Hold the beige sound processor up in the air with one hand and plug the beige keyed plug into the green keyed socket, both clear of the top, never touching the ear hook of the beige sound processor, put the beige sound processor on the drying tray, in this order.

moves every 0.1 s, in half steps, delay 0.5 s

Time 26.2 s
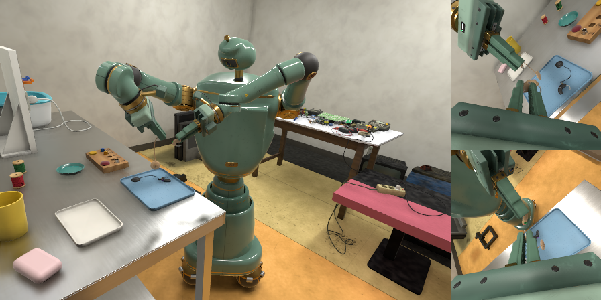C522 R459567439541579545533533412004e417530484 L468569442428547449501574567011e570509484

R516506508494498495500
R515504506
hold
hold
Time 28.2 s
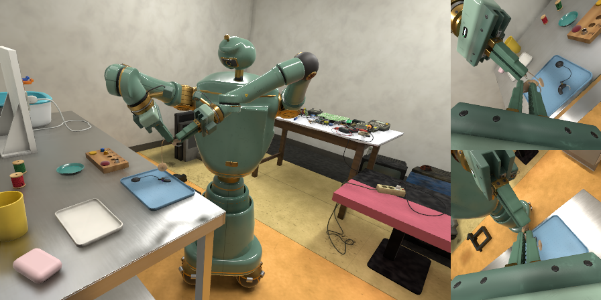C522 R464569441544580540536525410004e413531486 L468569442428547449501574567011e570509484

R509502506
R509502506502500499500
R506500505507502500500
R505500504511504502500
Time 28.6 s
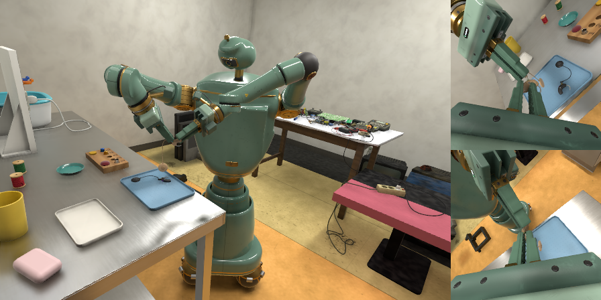C522 R465570441545580540537524410004e412531487 L468569442429548449501574567011e570509484

R505500504512506503500
R505500504511506504500
R505500504514504505500
R505500504512504503500
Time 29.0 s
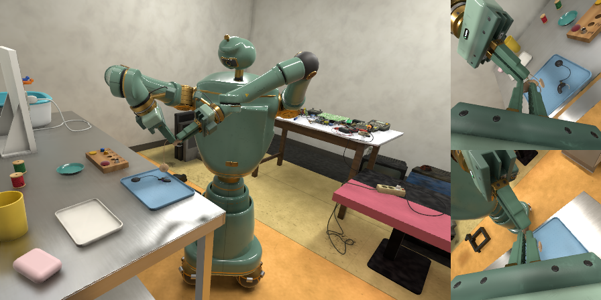C522 R466570442545580540536524410004e412531487 L468570443429548449501574568012e570509484

R508502504504502499500
R509502506496500495500
R508500507494498495500
R508500507495498494500
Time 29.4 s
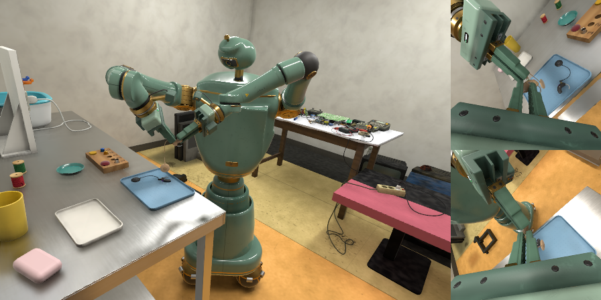C522 R466570442544578544532533411004e414531485 L468570443429548449501574568011e570509484

hold
hold
R505500504499500498500
hold
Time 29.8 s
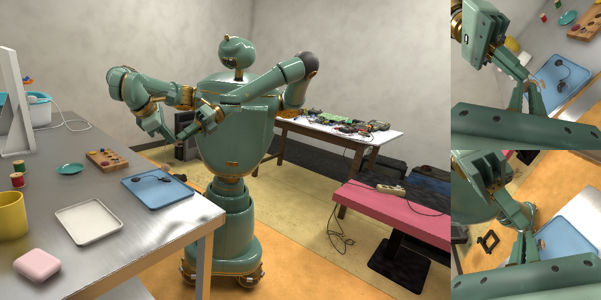C522 R466570442544578545532533411004e414532485 L468570443429548449501573568011e570509484

hold
hold
R501498502502500499500
R498498501
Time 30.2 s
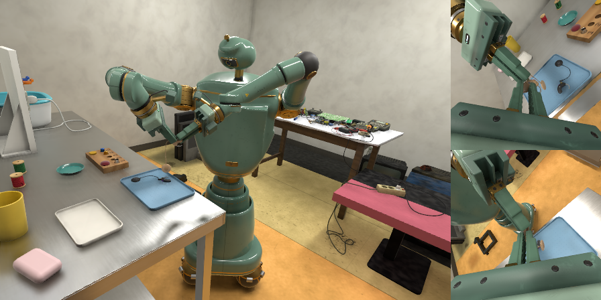C522 R467570442545578544533531411004e413532485 L468570443429548449501574568011e570509484

R496498501501498502500
R494498499
R497498500500500500500
hold
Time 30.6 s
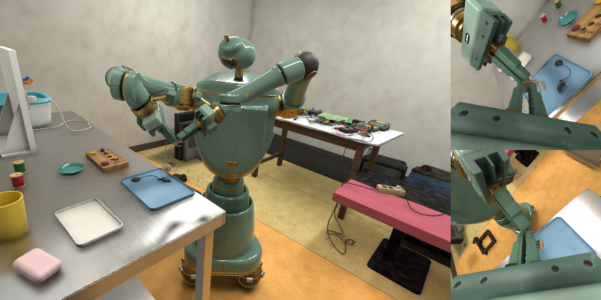C522 R467570442545578543533531411004e413532486 L468570443429548449501574568011e570509484

hold
hold
hold
hold
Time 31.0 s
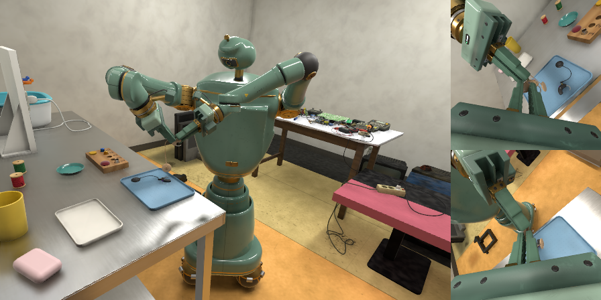C522 R466570442544578544533531411004e414532485 L467569442428547449501574567011e570509484

R498498501500500500510
R498498501500500500509
hold
hold
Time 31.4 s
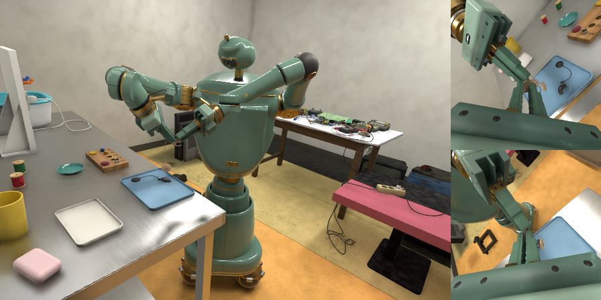C522 R466570442545578544533531411004e414532485 L467569442428547449501574567011e570509484

R500494500
R499486496
R496476491
R493464488
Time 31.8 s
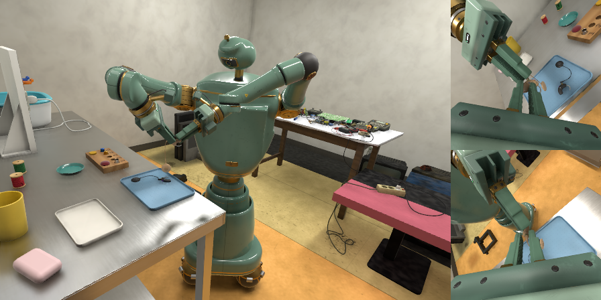C522 R466570442545578544533531411013e414532485 L468569442428547449501574567011e570509484

R488458484 L500500500504498502500
R481458484497502500500 L502502496510492507500
R470464490494508495537 L502504493514484512500
R453474500492516489500 L501506492519480516500
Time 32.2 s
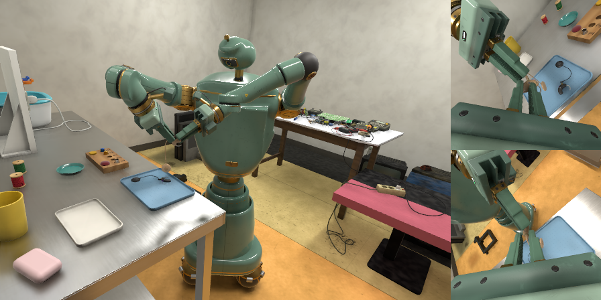C522 R465568441545578544533531411013e414531485 L468569442429547449501574567011e570509484

R439482508490522483500 L500508493520478517500
R434484512487526482500 L501508492520476517500
R438484511487524482500 L501508492522476519500
R443482510487522482500 L503508490523476518500e500518490
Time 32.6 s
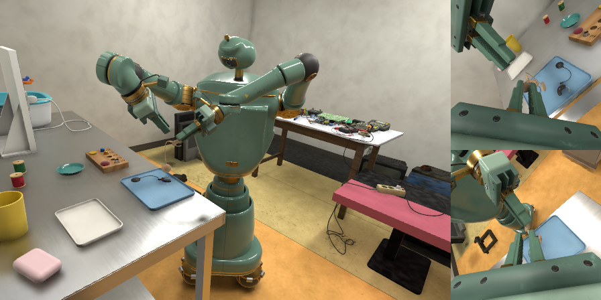C522 R462560437546578542532530410013e419527484 L468570441429548448495570571012e570510483

R449486508488520484500 L503508490523478518500e498516491
R453488507490518487500 L503508490520478517500
R462488506493514490500 L503506490521476519500
R474492505494512492500 L503508490523476518500
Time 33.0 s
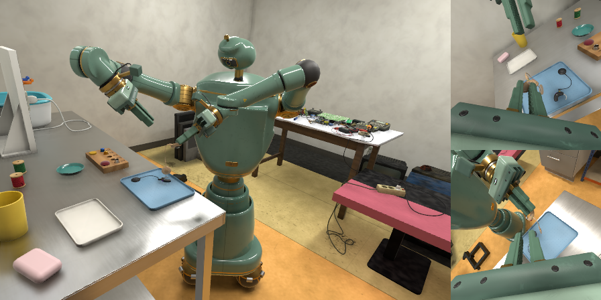C522 R449556438561575527519519404028e406529493 L468572439432547444475557578011e571515480

R484494505495508494500 L503510490523476518500
R492498503 L501508492520476517500
L502508493520478517500
L504508492522478519500
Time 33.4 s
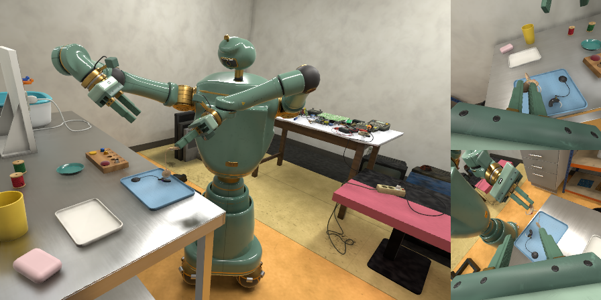C522 R438553440571569511507509401050e395534503 L468574437436548440454539580012e571519477

L503508490520478517500
L501506492518480514500e498510497
L500504497513486510500
L502502499506494505500
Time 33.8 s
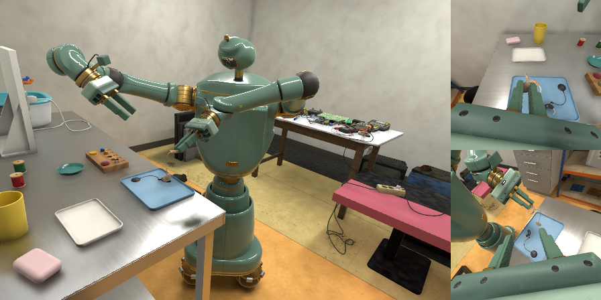C522 R435552440574567506503506400050e392536507 L468575435440551438437518575011e571524475

hold
hold
L501498502500500500500
hold
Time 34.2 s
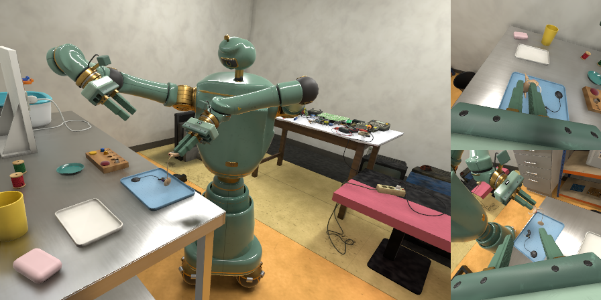C522 R435552440574567506503506400050e392536507 L469577433444553437425499566011e570528473

hold
hold
hold
hold
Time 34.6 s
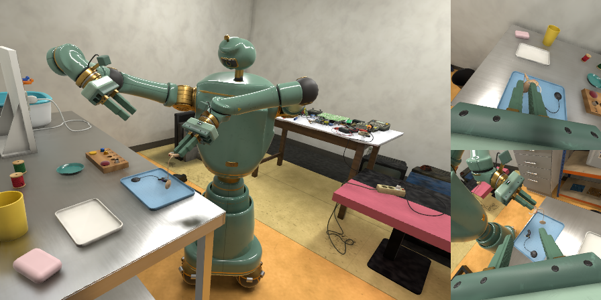C522 R435552440574567506503506400050e392536507 L469578433444553437424497565011e570529473

hold
hold
hold
hold
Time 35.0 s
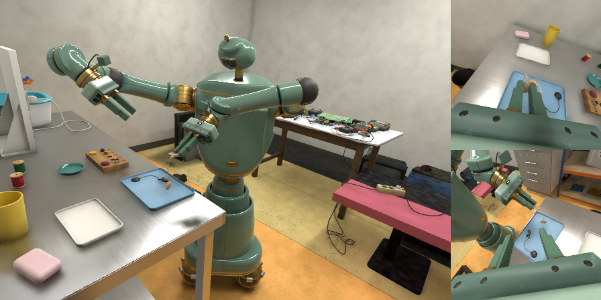C522 R436552440574567506503506400050e392536507 L469577433444553437424497565011e570529473

hold
hold
hold
L490516500
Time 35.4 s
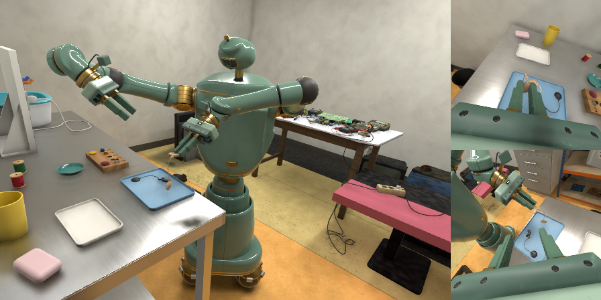C522 R436552440574567506503506400050e392536507 L469577433444553437424497565011e570529473

L480530500
R498500501 L464534502500502500500
L452530506
L445528506
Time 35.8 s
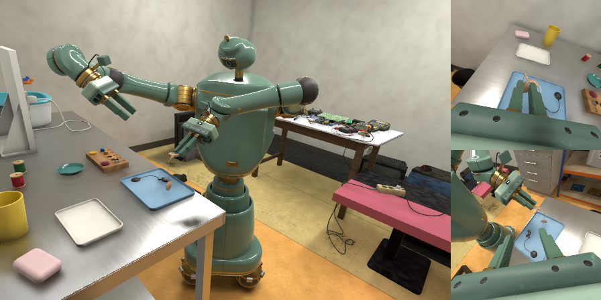C522 R436552440574567506503506400050e392536507 L469577433444553437424497565011e570529473

R501498502 L445528503e445526506
L449532495e444526509
L454536492
L465542493
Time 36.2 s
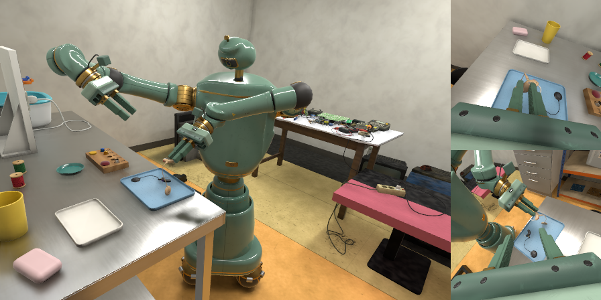C522 R435552440574567506503506400050e392536507 L462584433443554438425497566011e563535472

L478548497
L489546498
L497540500
L501532502
